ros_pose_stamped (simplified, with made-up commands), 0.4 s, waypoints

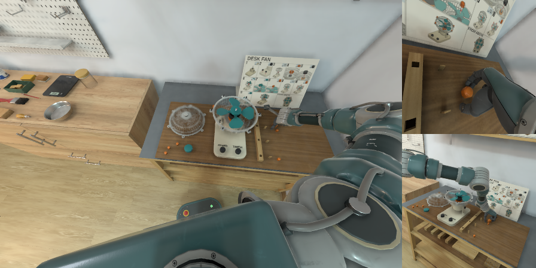R 458 -575 24, 0 -1 -100, 53 -85 1, 46, tips 15 15 125, 24 75 126, 6 76 125, -9 40 66, -21 39 59. Base. Head -14 60. Camera 116 -21 724, 48 -11 -87, -23 -97 0
pose: {position: {x: 0.4579, y: -0.5748, z: 0.0238}, orientation: {x: 0.961, y: 0.278, z: -0.001, w: 0.004}}
gripper: {position: 0.0459}
thumb: {thumb_x: 0.0151, thumb_y: 0.0146, thumb_z: 0.1247}
index: {index_x: 0.0237, index_y: 0.0753, index_z: 0.1256}
middle: {middle_x: 0.0062, middle_y: 0.0756, middle_z: 0.1255}
ring: {ring_x: -0.0095, ring_y: 0.0400, ring_z: 0.0659}
little: {little_x: -0.0214, little_y: 0.0389, little_z: 0.0595}
base: {forward: 0.0000, left: 0.0000, turn_left: 0.000}
head: {pan: -0.236, tilt: 1.052}

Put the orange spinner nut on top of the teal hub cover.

pose: {position: {x: 0.4575, y: -0.5750, z: 0.0222}, orientation: {x: 0.960, y: 0.279, z: -0.002, w: 0.006}}
gripper: {position: 0.0378}
thumb: {thumb_x: 0.0151, thumb_y: 0.0204, thumb_z: 0.1247}
index: {index_x: 0.0237, index_y: 0.0708, index_z: 0.1256}
middle: {middle_x: 0.0062, middle_y: 0.0716, middle_z: 0.1255}
ring: {ring_x: -0.0095, ring_y: 0.0401, ring_z: 0.0651}
little: {little_x: -0.0209, little_y: 0.0391, little_z: 0.0587}
base: {forward: 0.0001, left: -0.0001, turn_left: 0.000}
